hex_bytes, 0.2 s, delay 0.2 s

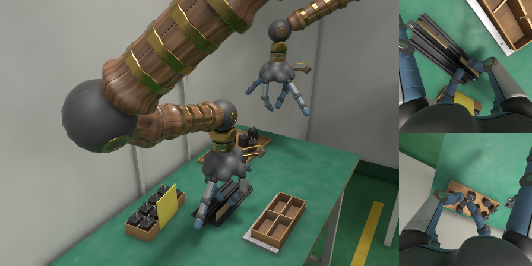R 273 489 1188, 0 100 0, -80 0 -60, 15, tips 0 -17 179, 146 0 157, 0 17 179, -146 0 157. L 55 622 796, 4 100 6, 81 0 -58, 15, tips 0 17 179, 146 0 158, 0 -18 179, -146 0 158. Camera 682, -2 45 89, 100 4 0

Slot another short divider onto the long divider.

800800800800800800EB8800800800800800800800800800800800800800800847800800800FE98007D880180080080080081F804800800800
